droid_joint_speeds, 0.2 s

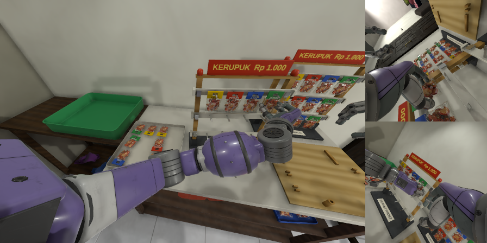R joints 94 54 -41 77 111 -67 -46, 615 -242 1043, 23 36 -91, 48 77 42, 30, tips 15 24 124, 21 69 125, 3 69 125, -12 70 121. L joints 77 1 -55 88 -34 -58 -27, 678 -58 1018, 87 49 0, -49 87 0, 47, tips 15 -16 124, 24 -78 125, 7 -78 125, -10 -41 61. Torso joints 382. Base. Head 29 40. Camera 175 42 1271, 67 37 -64, 49 -87 0

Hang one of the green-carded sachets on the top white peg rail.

[0.00, 0.00, 0.00, 0.00, 0.00, 0.00, 0.00, 0.69, 0.000, 0.000, 0.000, 0.000, 0.000, 0.000, 0.000, 0.000, 0.000, 0.000, 0.000, 0.000, 0.01, 0.02, 0.02, -0.08, -0.01, 0.08, 0.04, 0.67, 0.000, 0.000, 0.000, 0.000, 0.000, 0.000, 0.000, 0.000, 0.000, 0.000, 0.000, 0.000, 0.000, 0.000, 0.000, 0.00, 0.00, 0.00]
